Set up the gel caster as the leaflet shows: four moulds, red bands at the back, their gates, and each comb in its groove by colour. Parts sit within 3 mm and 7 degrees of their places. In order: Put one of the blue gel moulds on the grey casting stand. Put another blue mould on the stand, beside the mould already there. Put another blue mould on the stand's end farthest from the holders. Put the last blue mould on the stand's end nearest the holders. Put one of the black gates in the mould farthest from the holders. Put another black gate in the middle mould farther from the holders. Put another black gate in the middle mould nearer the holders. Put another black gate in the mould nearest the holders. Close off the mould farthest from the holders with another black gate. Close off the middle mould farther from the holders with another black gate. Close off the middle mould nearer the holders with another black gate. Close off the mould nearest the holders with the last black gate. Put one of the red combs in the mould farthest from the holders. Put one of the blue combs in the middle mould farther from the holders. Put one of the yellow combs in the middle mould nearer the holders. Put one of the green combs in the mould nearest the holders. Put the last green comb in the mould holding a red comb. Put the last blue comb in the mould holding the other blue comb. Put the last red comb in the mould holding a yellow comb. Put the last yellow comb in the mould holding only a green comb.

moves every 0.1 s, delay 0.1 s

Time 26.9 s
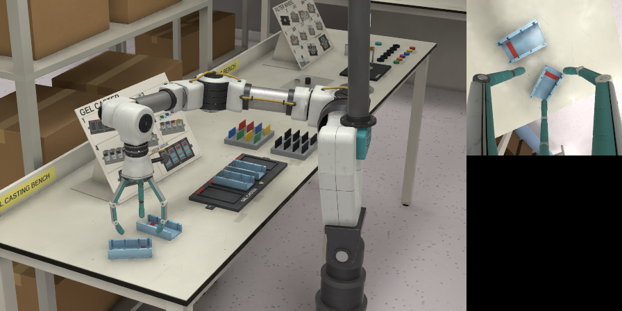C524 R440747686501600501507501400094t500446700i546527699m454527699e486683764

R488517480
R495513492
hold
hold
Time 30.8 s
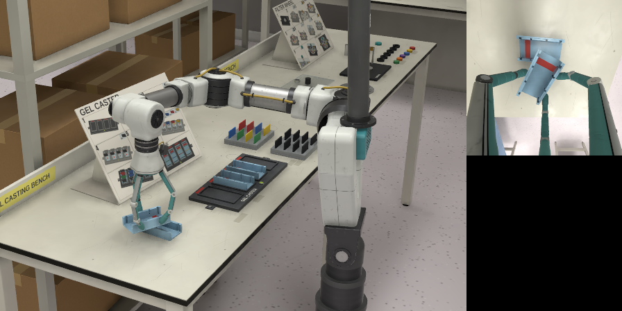C524 R446747695499600500555500416062t500454699i526518698m471519699e489683776

R536499547501453499500i500485498m504482497
R535499547501453499500
R535499547501453500500
R535499547501453500500
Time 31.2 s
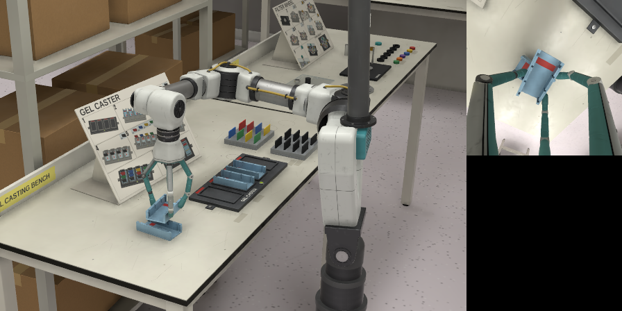C524 R458747713500600500591500459063t500453699i527517698m471519699e497685795

R536499547500452499500
R536499547501452499500
R535499547501453499500
R535499547501453499500
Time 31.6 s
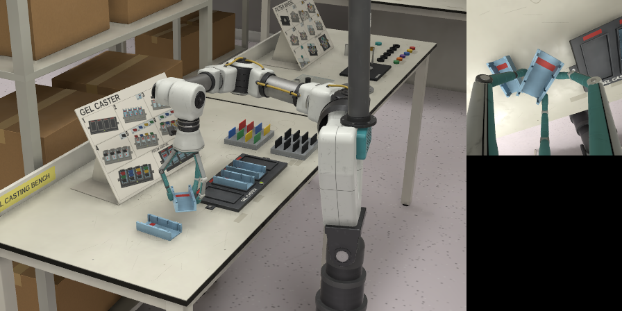C524 R472747732499600500597501523063t500453699i527517698m471519699e510686812

R535499547500453499500
R536499547500454499500e553502539
R536500547501459499500
R534502545501467500500
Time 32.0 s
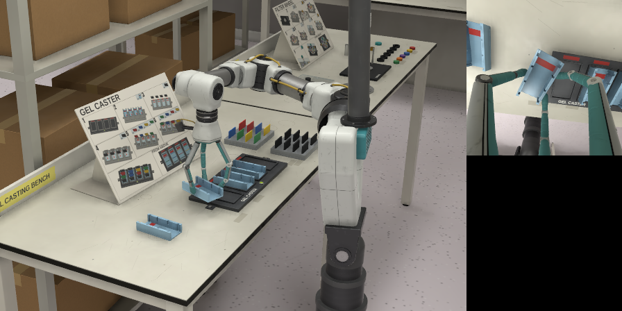C524 R484748749500600499570501571063t500453699i527517698m471519699e526688826

R525510533501480500500
R516518520
R507517508500497499500
R502510502
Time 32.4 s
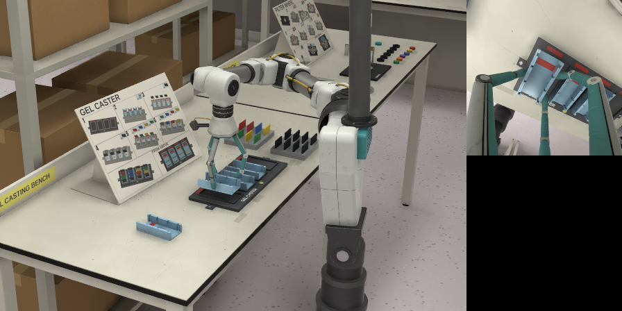C524 R494751762499600500546500589063t500453699i527517698m471519699e542690835

hold
hold
hold
hold
hold
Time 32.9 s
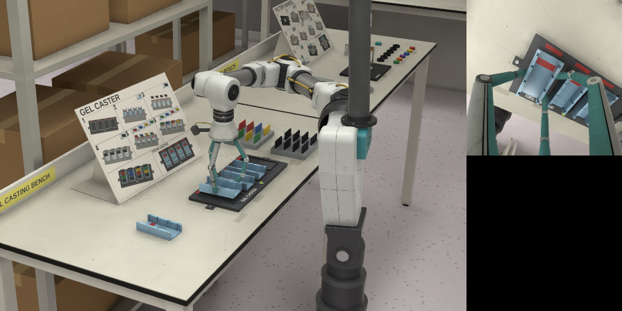C524 R494754763500600500545500589063t500453699i527517698m471519699e543691836

R502503499500502500500
R502506499499503500500
R502509499
R501508499
R501506499
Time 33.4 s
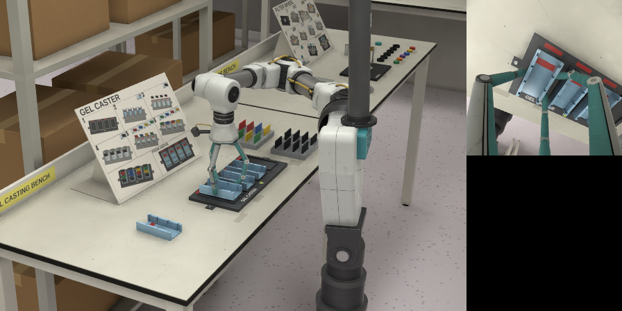C524 R494756763500600499547501588063t500453699i527517698m471519699e544692836

hold
hold
hold
Rt500512499i500494500m503492499
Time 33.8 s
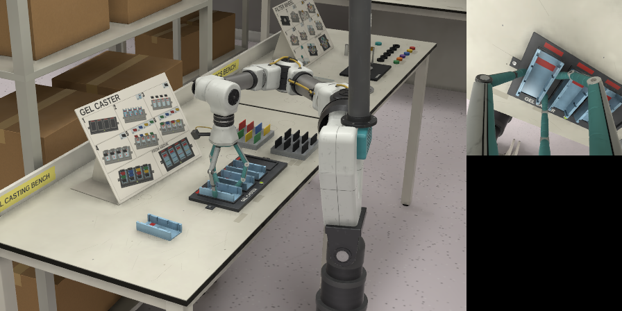C524 R494757763500600499548501588064t500451699i527518698m471519699e544693836

Rt500501500i500501500m500501500
Rt500499500i501500500m499500500
Rt500499500i502500500m498500500
Rt500499500i503500500m497500500
Rt500498500i503501500m497501500
R501499498t500492500i514507501m486506501
Rt500490500i516508501m485507501
Rt500495500
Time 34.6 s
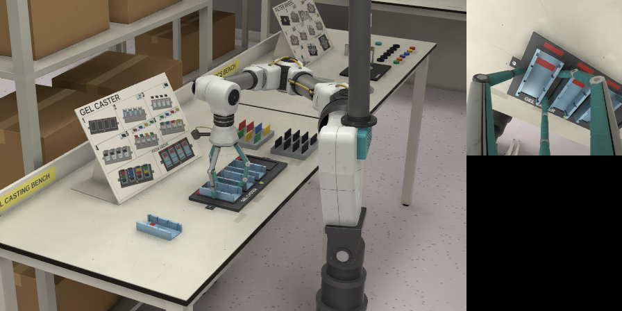C524 R494757763500600499548501588084t500444699i537523699m461524699e544693836

Rt500501500
R500492498t500504500i502501500m499500500
R500480498t500505500
R495472492
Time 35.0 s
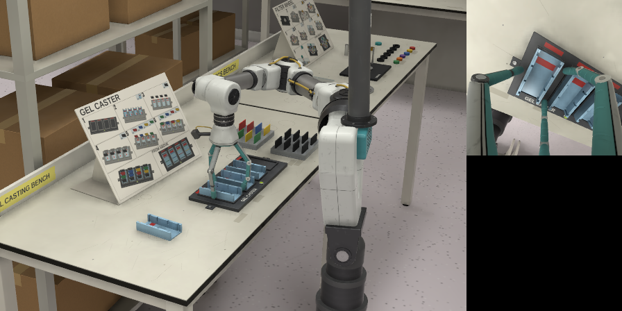C524 R494756763500600499548501588095t500444699i545527699m454527699e544693836

R487471483500501500500
R476479471
R467488460e453492475
R462495454501501500500
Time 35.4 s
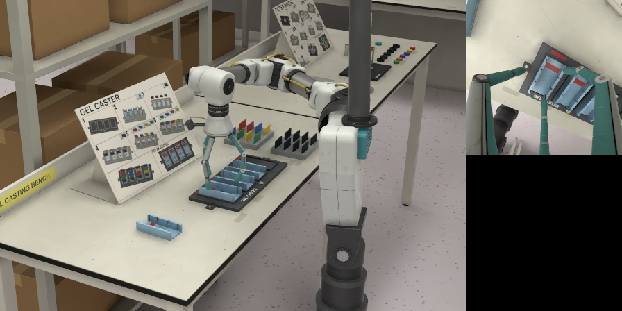C524 R489748757500600498548501588093t500446699i546527699m454527699e537690833

R460498451501502500500
R460499451
R460499451
R460499452500501501500
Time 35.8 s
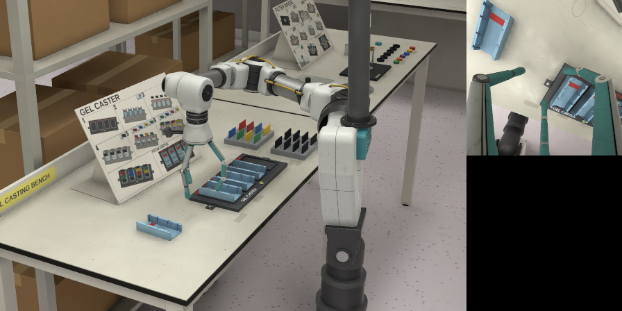C524 R475747740501600500550500587093t500446699i546527699m454527699e517688819

R460499452
R461499452500502502500
R462500453
R468505460
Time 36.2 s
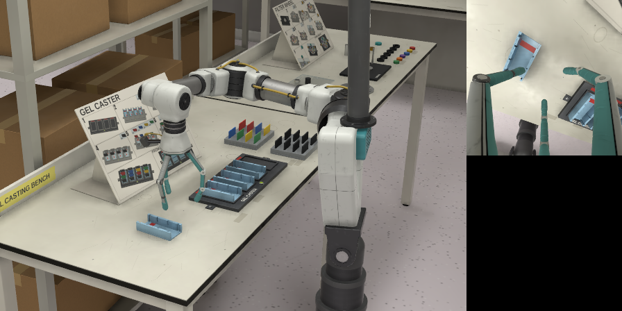C524 R462747726501600500551500586093t500446699i546527699m454527699e503687803

R477514471500501501500
R488517483
R495513493
R499505498500500501500
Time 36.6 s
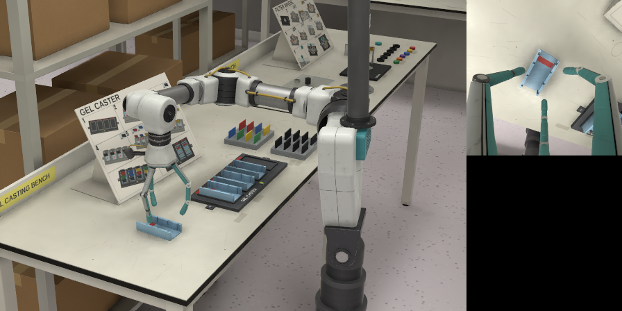C524 R453752715501600500552500585093t500446699i546527699m454527699e496688792

hold
hold
R501507498
R502515498
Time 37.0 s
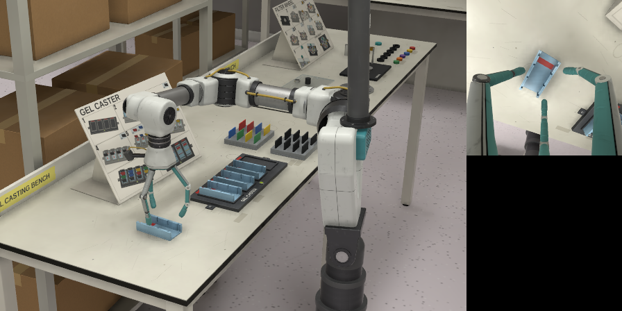C524 R452753715500600500552500585093t500446699i546527699m454527699e496689792

R502520498
R501519498
R501512498
hold
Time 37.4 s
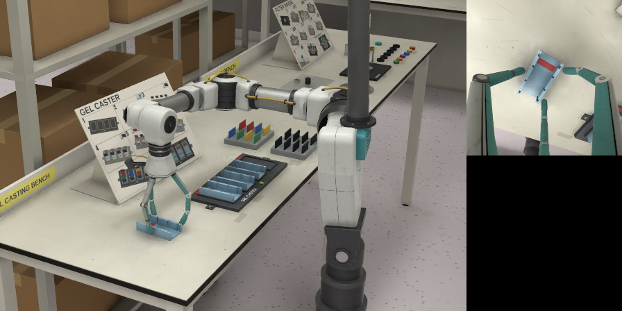C524 R453759714500600500552500585093t500446699i546527699m454527699e496692792

hold
hold
Rt500503500i498498500m502498500
Rt500509500i493495500m507496500
Rt500512500i490494500m510494500
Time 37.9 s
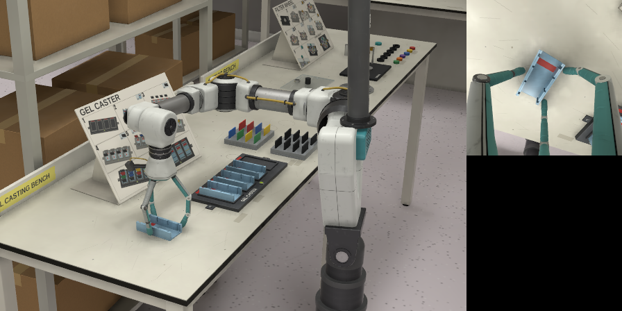C524 R453760714500600500552500585092t500447699i545526699m454526700e496693792

Rt500512500i489494500m510494500
Rt500502500i497498500m503498500
Rt500508498i491493498m509493498
Rt500515497i484488496m517488496
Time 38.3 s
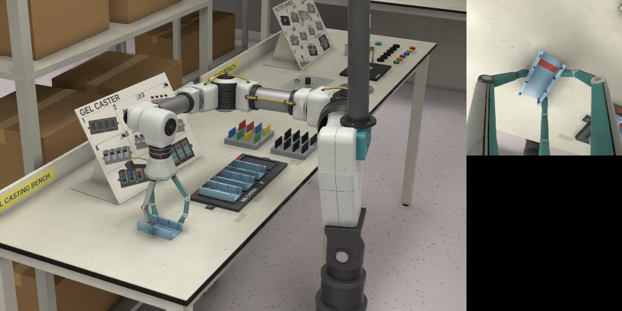C524 R453760714500600500552500585075t500455700i537523700m462523700e496693792

Rt500518497i483487496m517488496
R501497499t500522496i483484496m514487497
R501485499t500521497i491486498m510485498
R502472501i494485498m508484498
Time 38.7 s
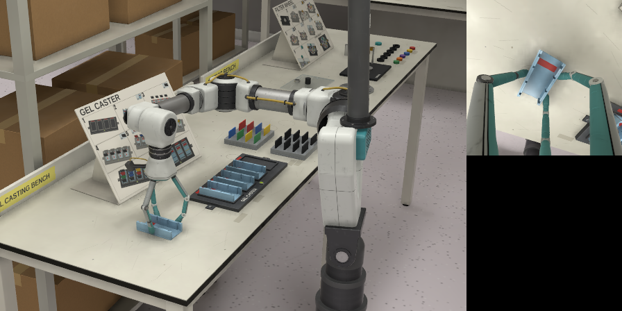C524 R453760714500600500552500585063t500456699i527520698m471522698e496693792

R507464509i495484498m507483497
R515466520
R524477534i495484498m506482497
R532488546500499500500
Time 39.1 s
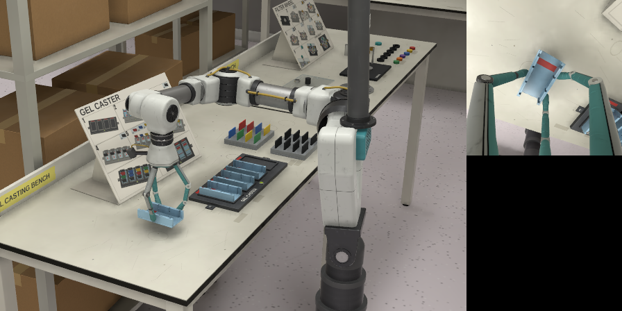C524 R455750717500600500552500585063t500455699i528519698m471521698e497688795

R537496553i497485498m504482498e540499553
R539498555500498499500
R539499555i498485498m504482498
R539499555501498499500i499484498
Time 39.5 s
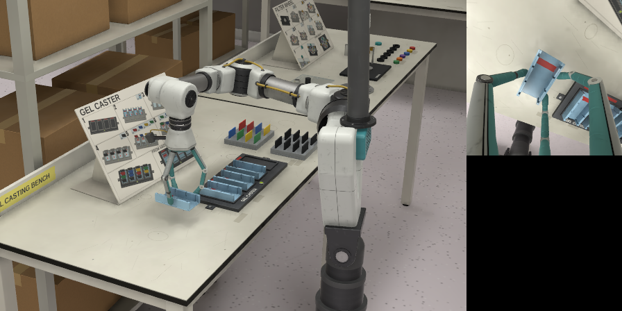C524 R466747735499600499551501586063t500454699i528519698m470520699e510687812

R538499555
R539499555
R539499555501499499500
R539499555
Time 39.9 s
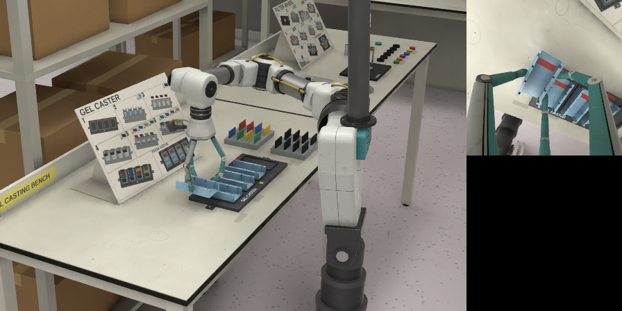C524 R479747755499600500550501587064t500453699i528518698m471519699e528688828

R538498555500498499500
R538499555
R538499555
R539499554501499500500
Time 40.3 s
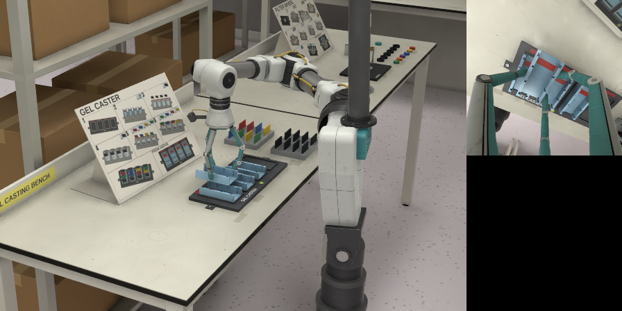C524 R493747775500600499548501588064t500453699i528518698m471519699e552690839

R539498554
R539498554501498500500
R538498555
R538499555
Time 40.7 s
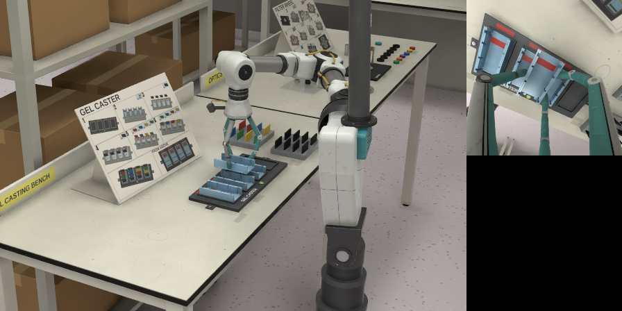C524 R506747794499600500547501588064t500453699i528518698m471519699e579690843

R537500553500499499500
R535502549
R526510537
R517518523
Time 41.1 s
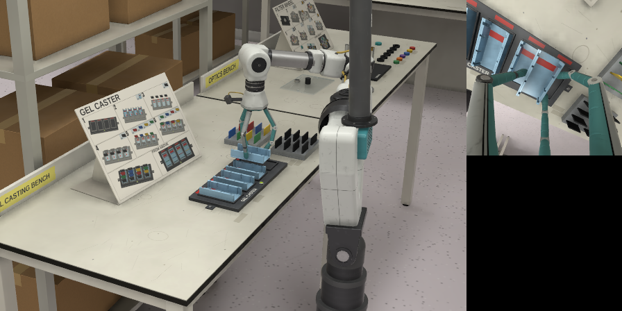C524 R519748814500600499545501589064t500453699i528518698m471519699e602689841

R507517510
hold
R501502499501500500500
hold
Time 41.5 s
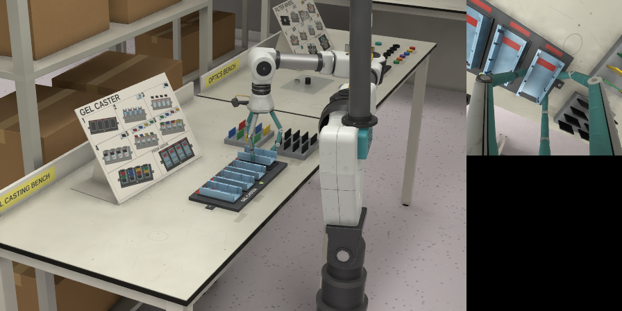C524 R523753820500600499545500589064t500453699i528518698m471519699e609688839

R501499498
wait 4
R500498498
hold
hold
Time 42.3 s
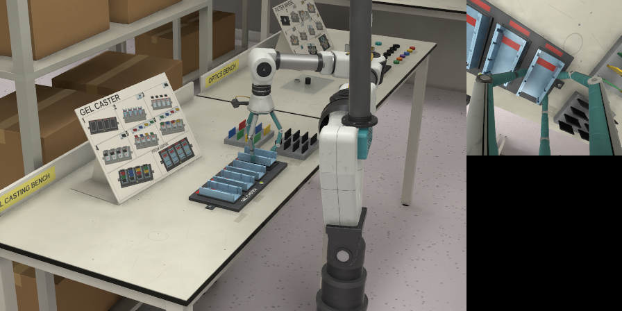C524 R523754820500600500545500589064t500453699i528518698m471519699e609688839

hold
R501502498499501500500
R501506498499503500500
R501509499
R501508499e504503500
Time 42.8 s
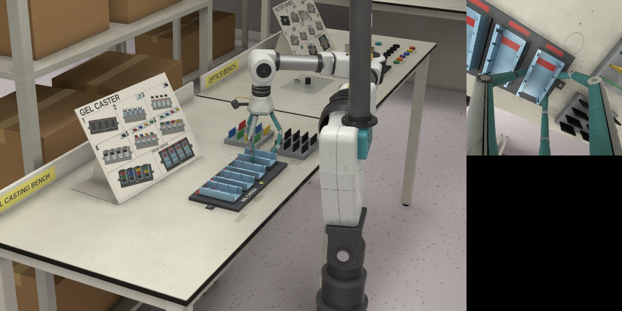C524 R523755820500600499547501588064t500453699i528518698m471519699e609688839

R501505499e503503499
hold
hold
hold
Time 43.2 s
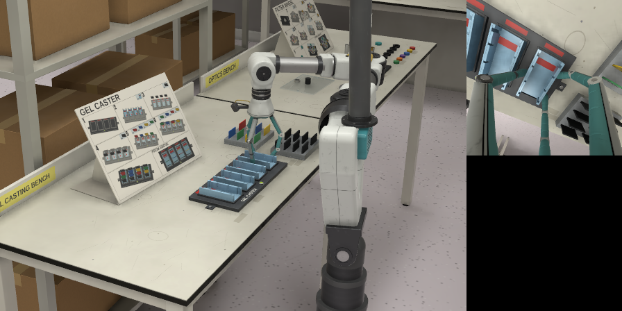C524 R523757820500600499548501588064t500453699i528518698m471519699e609689839

Rt500517498i497493499m503488498
Rt500506500i500496500m501496500
Rt500499500i501500500m499500500
Rt500499500i502500500m499500500
Rt500499500i502500500m498500500
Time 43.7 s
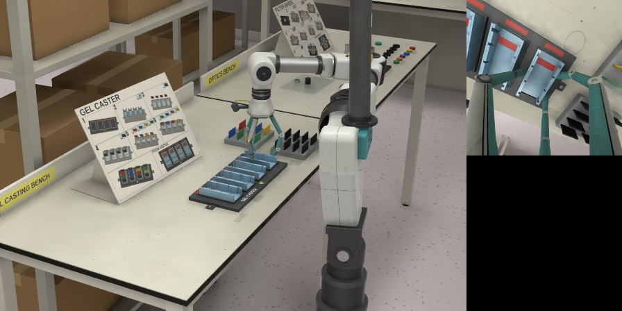C524 R523757820500600499548501588067t500451699i529519699m470521699e610689839

Rt500498500i503501500m497501500
Rt500495500i508503500m492503500
Rt500490500i517508501m482508500
Rt500494500i514506501m487506500
Rt500499500m494502500
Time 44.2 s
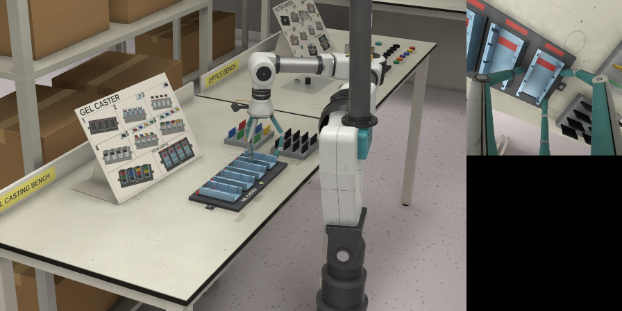C524 R523757820500600499548501588092t500443700i542525699m456526699e610689839

R501497499t500503500
R501488498t500504500
R501476499
R503466501
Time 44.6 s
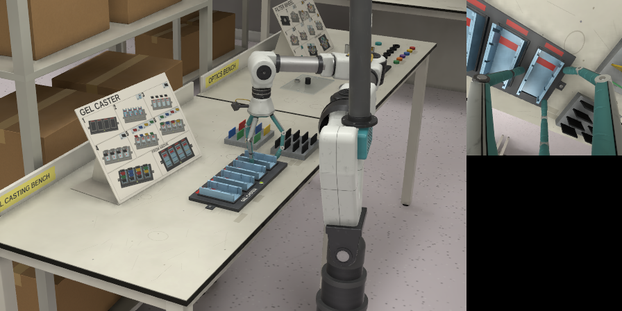C524 R523755820500600499548501588094t500446700i546526700m454527699e610689839

R506464504501500500500
R510472509
R513483511
R511493509
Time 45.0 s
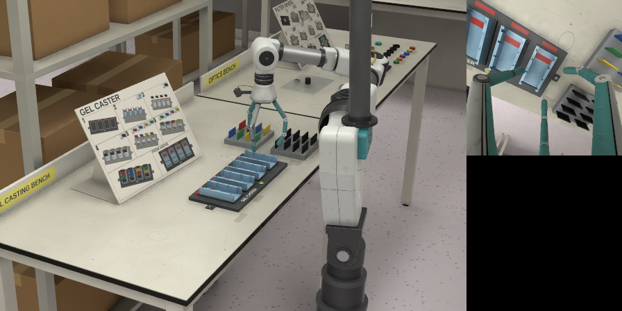C524 R525745822500600500548500588093t500446700i546526700m454527699e610688839

hold
hold
hold
R506498510t500503500i497499500m503498500
R513498522500503500500t500508500i493496500m507496500
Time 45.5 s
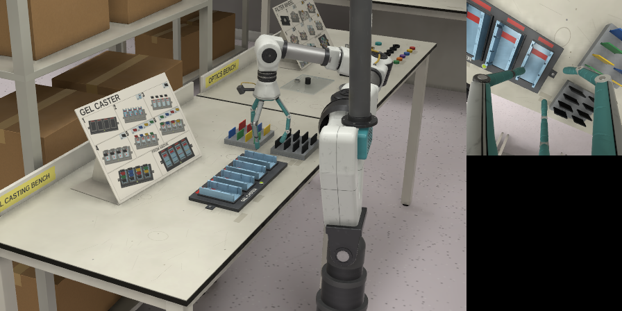C524 R527744824500600500548500588093t500446700i546526700m454527699e613688838

R516498528500517500500t500512500i489494500m510494500e522502492
R516499526500532500500t500512500i490494500m510494500e520502492
R513499523501543500500t500512500i490494500m510494500e517501493
R513499522501547500500t500512500i490494500m510494500e513502494
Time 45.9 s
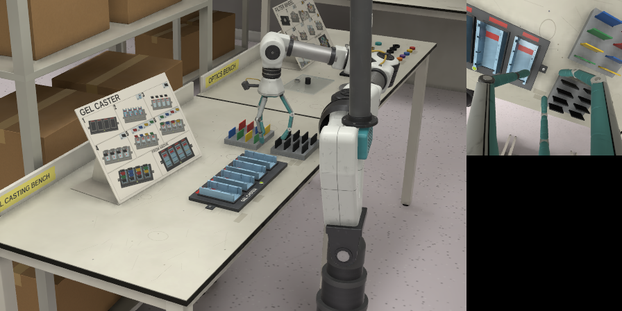C524 R532744832500600499562500579069t500459700i536520700m464521699e619688836

R513498521501549500500t500512500i489494500m510494500
R513498521500549500500t500512500i489494500m510494500
R513499521500549500500t500512500i489494500m510494500
R512500521500548500500t500505500i495497500m509495500
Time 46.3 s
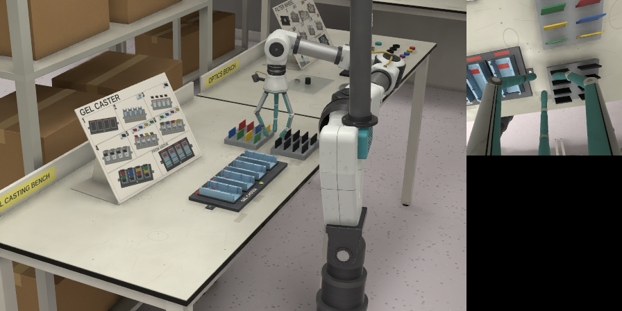C524 R536744841500600500595500532038t500475700i522513700m477513699e623689834

R511503520501549500500t500504500i495497500m504498500
R510508517501547500500t500503499i497498499m502499499e507502496
R507515511501536500500t500509498i490494497m508496497e508503496
R504521505500523500500t500502499i497498499m503498499
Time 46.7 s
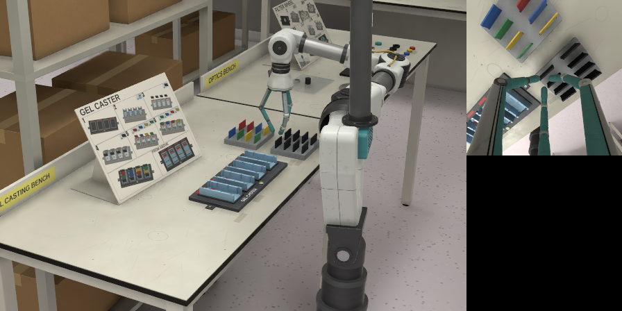C524 R540745848500600500597500474020t500483699i514508699m485509699e626688832

R502522501t500505499i493496498m508495498
R501520499500504500500t500496501i505503502m496502502
R500512498i505503502
R500505498
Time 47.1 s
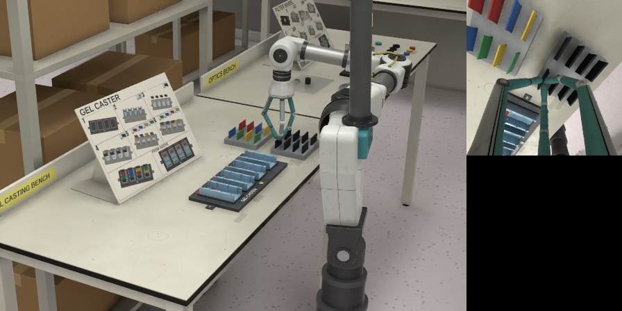C524 R541753850500600500589500455008t500488698i509505698m491505697e628688831

Rt500499501
hold
hold
hold
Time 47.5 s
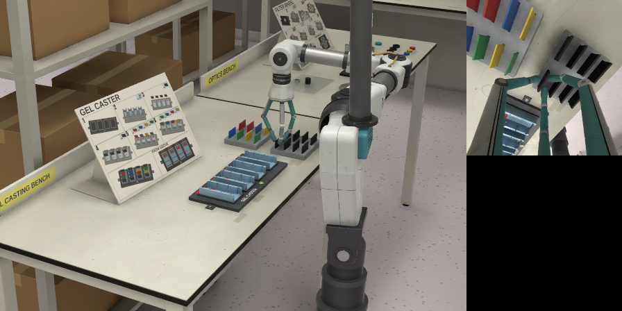C524 R541755850500600500589500455018t500484700i514508700m486508699e628688831

Rt500506500i496497500m504498500
hold
Rt500506500i495497500m504498500
Rt500506500i495498500m504498500
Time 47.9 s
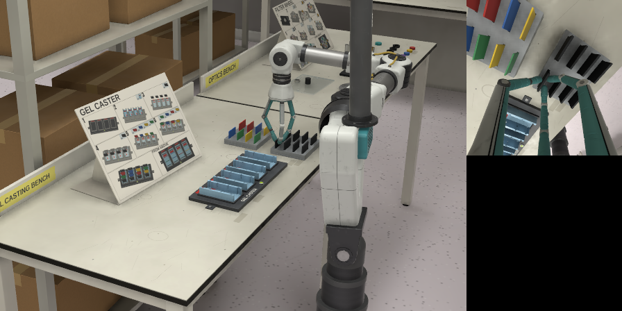C524 R541755850500600500589500455011t500489700i511506700m489506699e628688831

Rt500501500i499500500m504497500
Rt500500499m504497500
Rm505496499
Rt500504499i498498499m502498499
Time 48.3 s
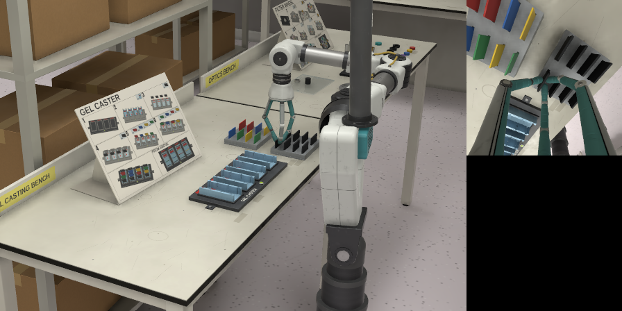C524 R541754850500600500589500455007t500490700i509506700m492505700e628688831

Rt500514495i485491494m513492494
Rt500524490i474484487m524485487
Rt500529486i469480482m531479481
Ri472480483
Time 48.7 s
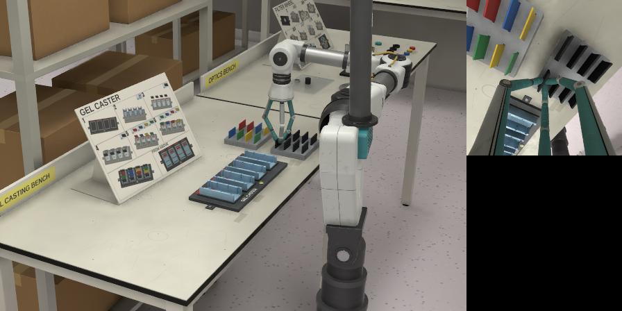C524 R541755850500600500589500455001t500492699i504505699m496505699e628688831

R501491499t500527488
R501477499m529478482
R498465495i472479483
R493460487
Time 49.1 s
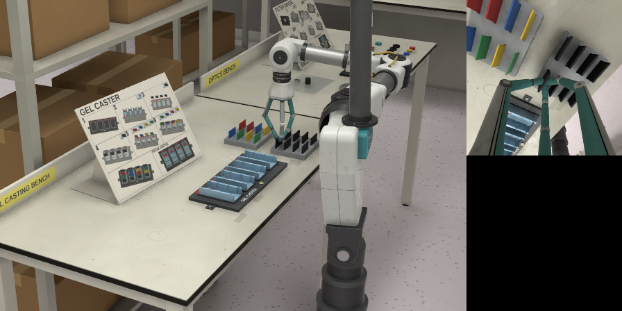C524 R541752850500600500589500455000t500493698i504505698m496505698e628688831

R484466475
R474479461499500500500
R466491450t500526488i473478483m528477482
R463497444
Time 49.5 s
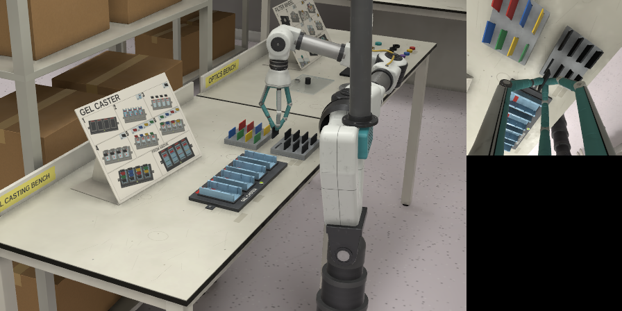C524 R536741843499600500589500455000t500493698i504505698m496505698e622687834

R461498442498500501500
R462498442
R462499442498500501500
R462499442498500501500m527476482
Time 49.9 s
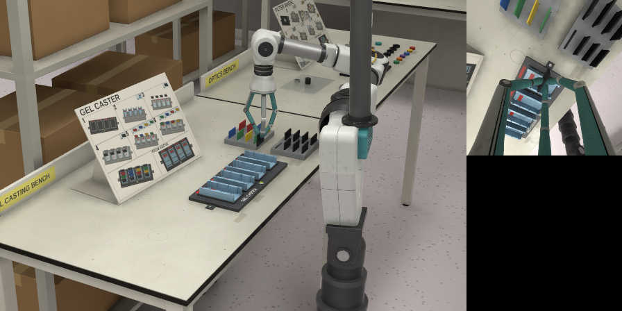C524 R522740824499600498589500455000t500493698i504504698m496504698e608688840

R461499442498500501500
R462499442498500501500e443501507
R462499442498500501500t500527489i474478484e441498503
R462498442498500501500
